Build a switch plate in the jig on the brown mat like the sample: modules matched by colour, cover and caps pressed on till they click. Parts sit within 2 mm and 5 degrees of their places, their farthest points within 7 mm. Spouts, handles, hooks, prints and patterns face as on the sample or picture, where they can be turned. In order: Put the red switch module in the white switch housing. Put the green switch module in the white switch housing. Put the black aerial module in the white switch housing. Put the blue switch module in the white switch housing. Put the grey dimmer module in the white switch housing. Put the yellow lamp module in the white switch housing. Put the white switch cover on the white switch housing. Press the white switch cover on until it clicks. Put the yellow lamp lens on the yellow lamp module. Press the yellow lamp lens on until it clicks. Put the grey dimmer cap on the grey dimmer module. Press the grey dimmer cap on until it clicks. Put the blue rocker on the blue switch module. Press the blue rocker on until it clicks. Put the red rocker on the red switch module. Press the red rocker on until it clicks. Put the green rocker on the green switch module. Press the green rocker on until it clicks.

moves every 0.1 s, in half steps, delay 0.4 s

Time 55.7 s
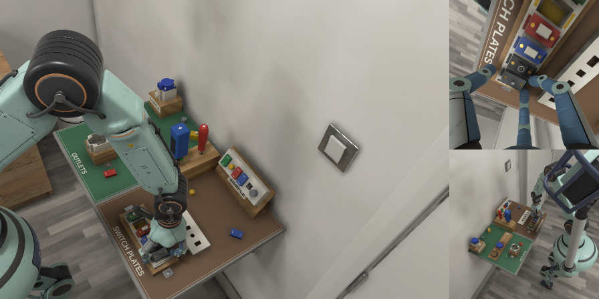C548 R493733364499600498582502558047t500440647i515509647m485509647e452595364

R484432540500478500500
R476446558500466500500m500501500
R468462577500454500500
R465476590501448502500
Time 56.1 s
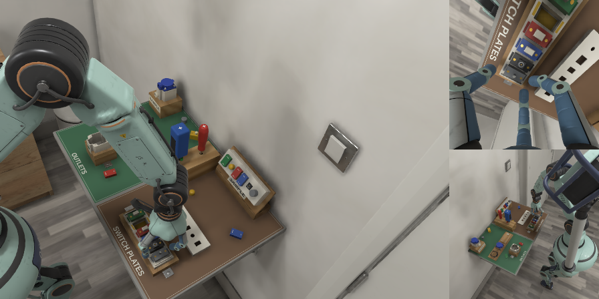C548 R492722367499600499578502562047t500440647i515509647m485508647e444588364

R463488598501444502500
R459496600501442502500
R458500598503442501500
R460500597503444501500
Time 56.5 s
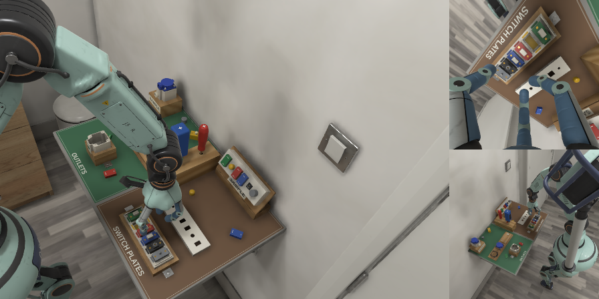C548 R486713382500600498555502584047t500440647i515509647m485509647e434582369

R459500600503444501500
R459500600501442502500
R459500600501440502500
R462500601503440501500
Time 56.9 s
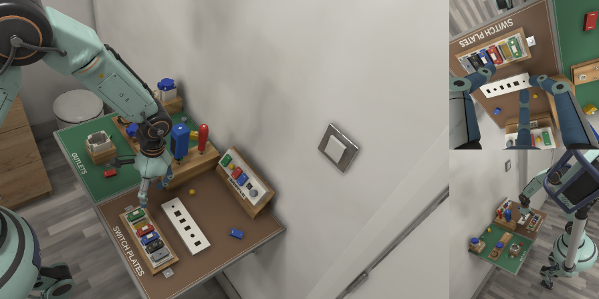C548 R478712401500600498519502598047t500440647i515509647m485509647e431582375

R471502601503442501500
R481502602503440501500
R497502598503442501500
R515500594501444502500
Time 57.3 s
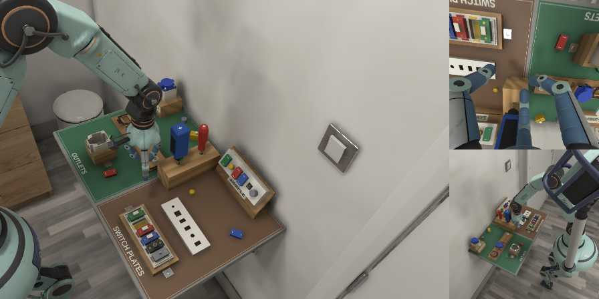C548 R468712427500600498469502595047t500440647i515509647m485509647e428585387

R539500584500450500500
R556502574502454499500
R572502569503456501500
R581502569503458501500
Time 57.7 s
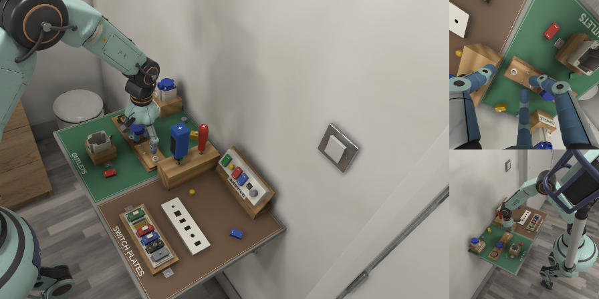C548 R468712448500600499431501573047t500440647i515509647m485509647e429592398

R582506568502458499500
R577512562502460499500
R568530553502466499500
R553548542502474499500
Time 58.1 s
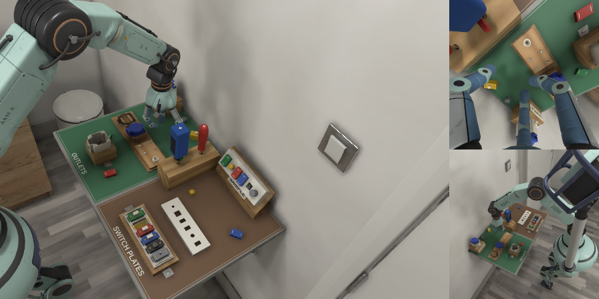C548 R482712464500600499411500545047t500440647i515509647m485509647e437604407

R535562529502482499500
R519566515502490499500
R508552507
R504530503
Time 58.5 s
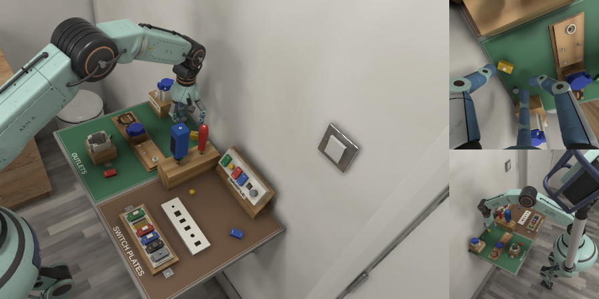C548 R497718476499600499402499520047t500440647i515509647m485509647e445624415

R502514499
hold
R500500500
hold
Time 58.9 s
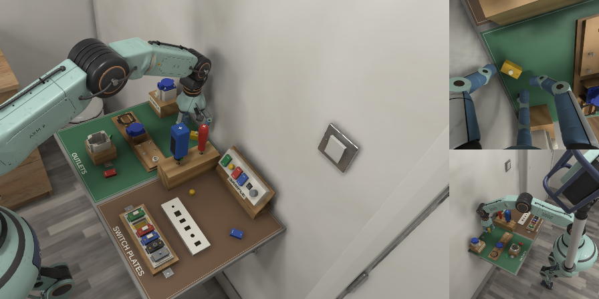C548 R500729478499600500401499516047t500440647i515509647m485509647e447633418

hold
R503510501
R506522503
R506528503
R503528501
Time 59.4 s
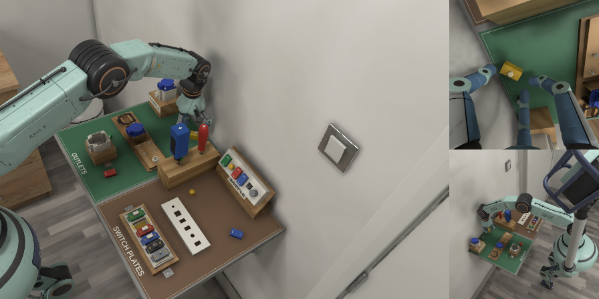C548 R500730478500600500401500516047t500440647i515509647m485509647e448633418

R500522500
R500514500499500498500
R500506500
hold
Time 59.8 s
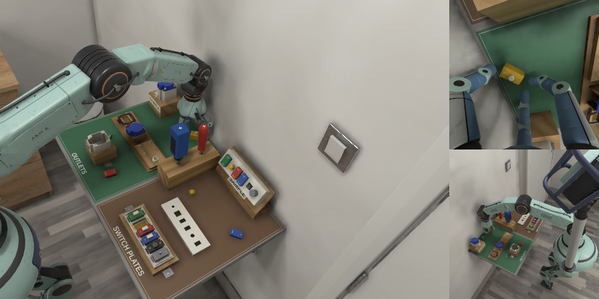C548 R501735479500600500401500516047t500440647i515509647m485509647e449638419

hold
hold
Rt500515500i493496500m506496500
hold
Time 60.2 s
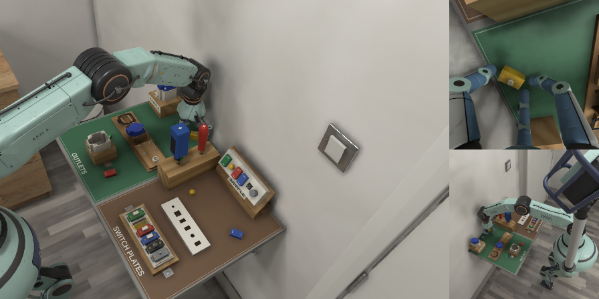C548 R501737478500600500401500516047t500440647i515509647m485509647e449639419

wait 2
Rt500505500i497498499m503498499
Rt500507499i497496498m504497498
Rt500509499i496495497m505496497
Rt500510499i496494496m506495497
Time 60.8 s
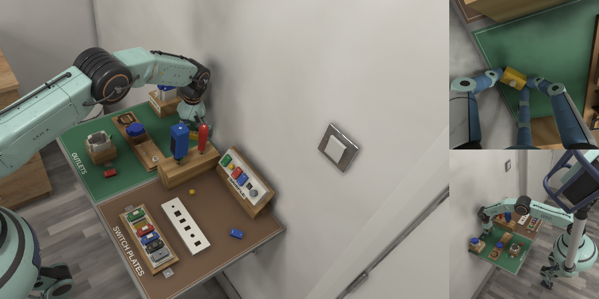C548 R501737478500600500401500516032t500452647i510506647m490506647e449639419

Rt500510498i495493495m506493496
Rt500511498i495492495
hold
hold
R500486500
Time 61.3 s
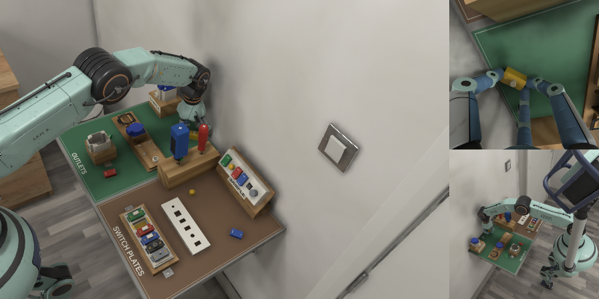C548 R501737478500600500401500516028t500454647i509506647m492506647e449639419

R499468498
R493444495500504500500
R486428489500510500500
R474424480500520500500
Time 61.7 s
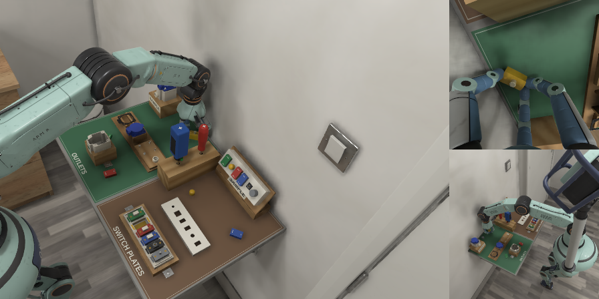C548 R501737478500600500401500516028t500454647i509505646m492506647e449638419

R459438469500528500500
R444456457500538500500
R432474447499548503500
R425486442499554503500
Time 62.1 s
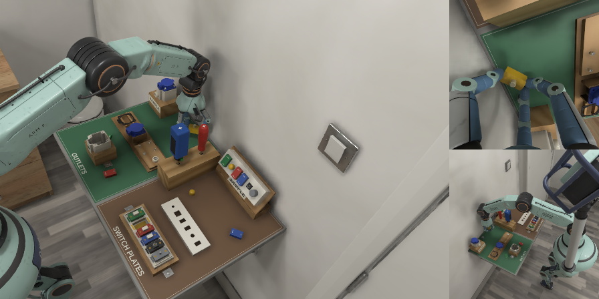C548 R499724477501600500402501521028t500454647i509505646m492506647e445625416

R419494438498558501500
R417498435498558501500
R420500438500556500500
R426500435500558500500
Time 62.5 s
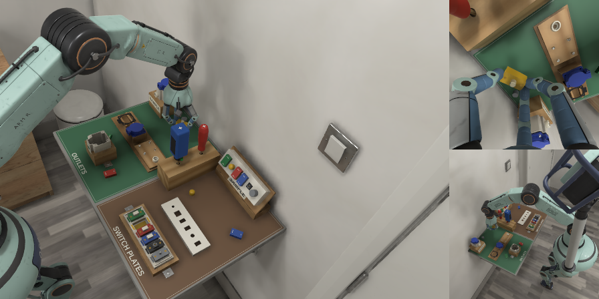C548 R488716468501600500411500546028t500454647i509505646m492506647e440610410

R433500431499560503500
R448500426499562503500
R469498422498560501500
R492498414498562501500
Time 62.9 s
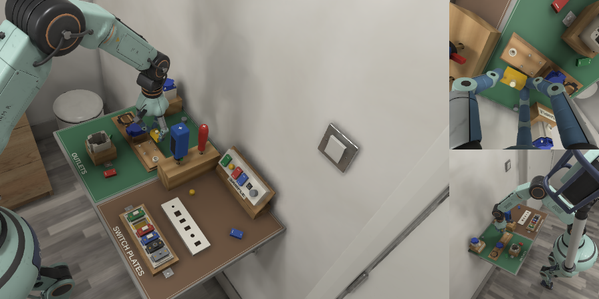C548 R468715453501600500444500583028t500454647i509505646m492506647e429593400

R511500409499562503500
R526500408501560502500
R538500408500558500500
R543500408497556499500
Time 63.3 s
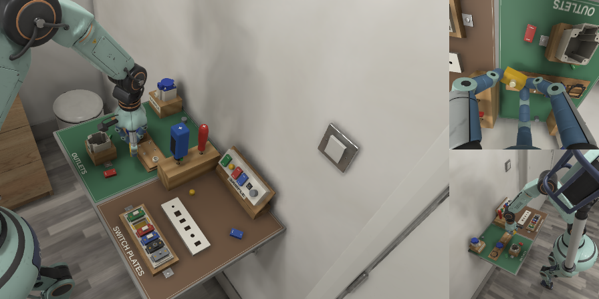C548 R458715436501600500487500599028t500454647i509505646m492506647e425585391

R543500405497558499500
R543502408498558501500
R542506411498556501500
R537520420499548498500
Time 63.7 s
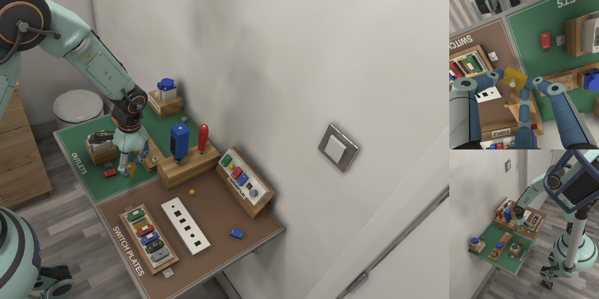C548 R463715419500600501527499596028t500454647i509505646m492506647e426583383

R529534433499540498500
R519544454497528499500
R511550474497516499500
R505542488500508500500
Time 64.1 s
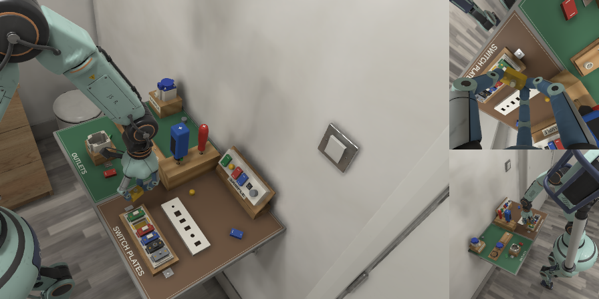C548 R472716398499600500565500576028t500454647i509505646m492506647e430582375

R503528496
R500512500
hold
hold
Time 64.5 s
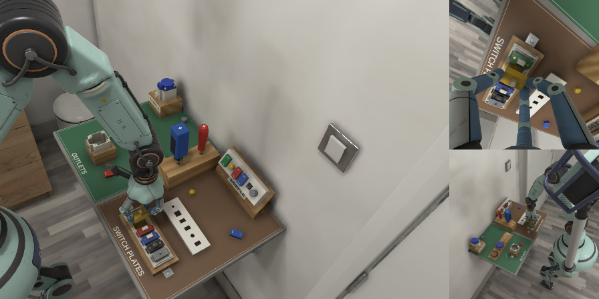C548 R477725387500600500581500559028t500454647i509505646m492506647e438586374

R500500500
hold
hold
hold
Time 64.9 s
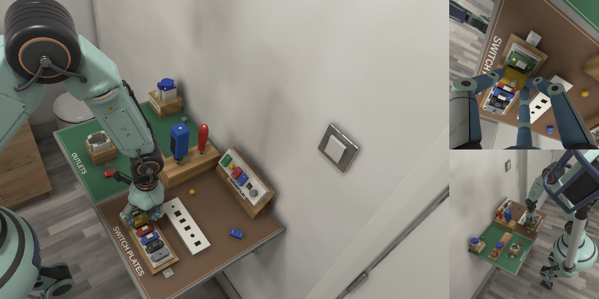C548 R477729387500600500581500558028t500454647i509505646m492506647e441588374

R498504501496500500500
R499508503491502500500
R501508502
R500506500
R500506500
R500506500
R500508500
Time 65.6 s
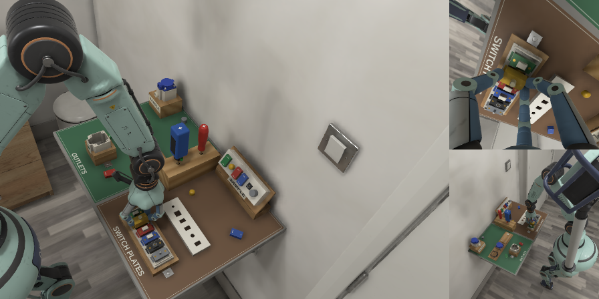C548 R477730387500600497582502557028t500454647i509505646m492506647e442589376

R500508500
R500508500
R500506500
hold
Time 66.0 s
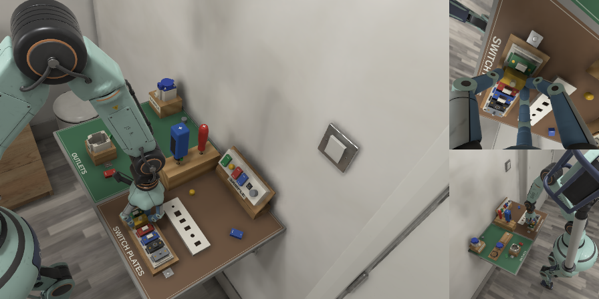C548 R477731387500600496582502557028t500454647i509505646m492506647e443591376

R500502500
hold
hold
hold
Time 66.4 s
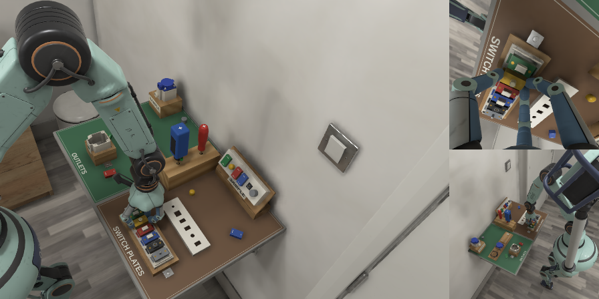C548 R477733387500600496582502557028t500454647i509505646m492506647e444591377

Rt500480499i510506499m490506499
Rt500467496
Rt500466494i510506499m490506499
Rt500488498i506503501m494503501
Rt500509502i500500501m500499501
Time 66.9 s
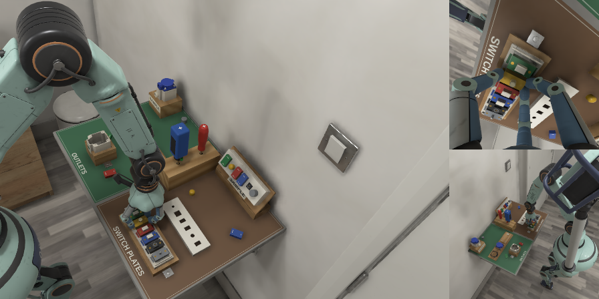C548 R477733387500600496582502557028t500454647i509505646m492506647e444591377

Rt500516504i497498502m502498501
Rt500513503
Rt500507501
Rm501499500
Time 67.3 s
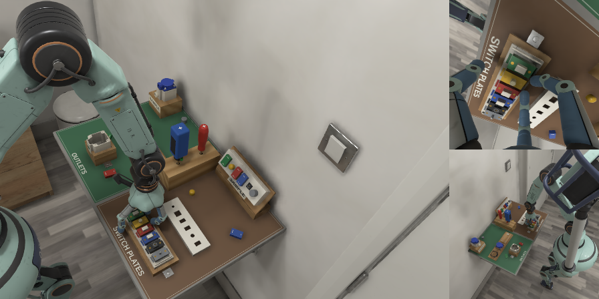C548 R477733387500600496582502557063t500424643i519511645m482511646e444591377

hold
hold
R500488500t500511500i527516500m473516500
R503476501t500501500i537521500m463521500
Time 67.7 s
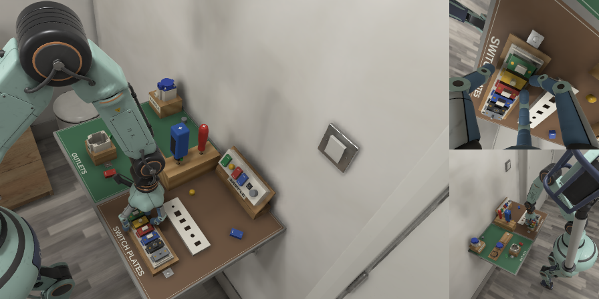C548 R477733387500600496582502557049t500439647i516509647m484509646e444591377

R512468501t500498500
R528468501503500501500t500494500
R555474506
R577486510
R587496511502498499500
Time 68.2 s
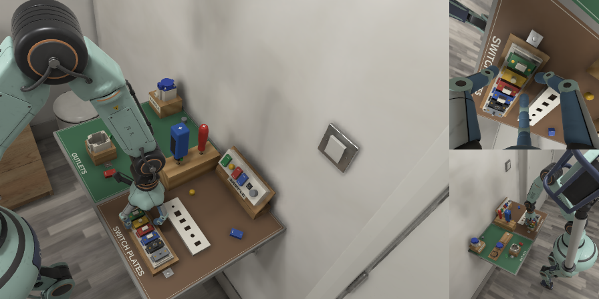C548 R477731387500600496582502557071t500446647i533519648m467519648e442590376

R589504510
R573514507502500499500
R556520505502500499500
R533520503
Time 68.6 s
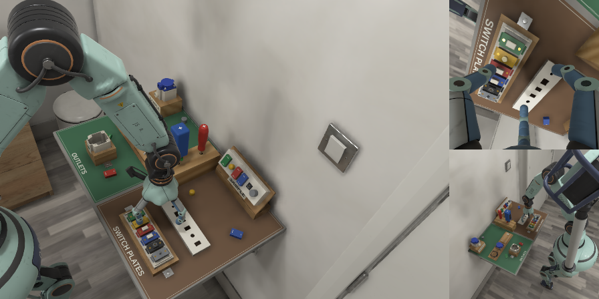C548 R491725388500600498582502557103t500440647i552530647m448530646e446592374

R515518503
R505510502
R500504500502500499500
hold
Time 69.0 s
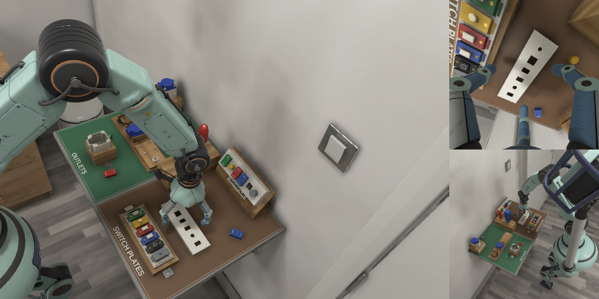C548 R505728390499600499581501558104t500440647i552530647m448530646e453599375

hold
hold
R500510500
R500520500500502500500
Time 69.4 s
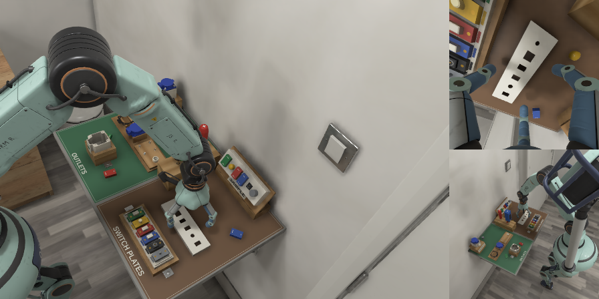C548 R506730390500600500581500558104t500440647i552530647m448530646e454600375

R500530500
R502536499
R502532499
R500524500
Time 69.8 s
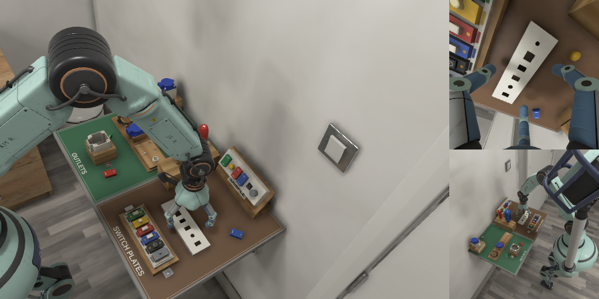C548 R506731390500600500582500558104t500440647i552530647m448530646e455601375

R500516500
R500510500
hold
hold
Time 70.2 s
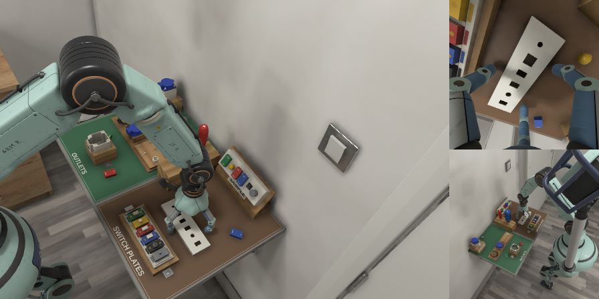C548 R507738390500600500582500557104t500440647i552530647m448530646e458605376

hold
Rt500519500i486492500m515492500
hold
Ri487493500m513493500
